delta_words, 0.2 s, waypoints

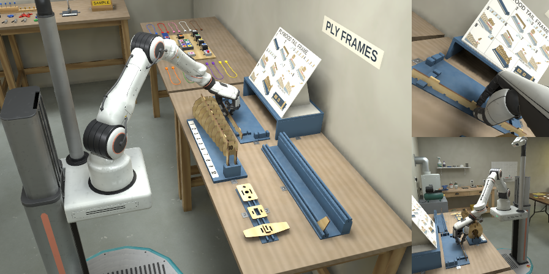R 109 1016 1711, 12 99 2, 98 -12 18, 0, tips 21 54 177, 23 81 179, 9 62 106, -14 57 94, -31 55 84. Base. Camera 1051, 0 56 83, 100 0 0

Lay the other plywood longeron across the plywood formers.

R right 0t500500500i501493500m500499500r500500500l501500500 B500500500
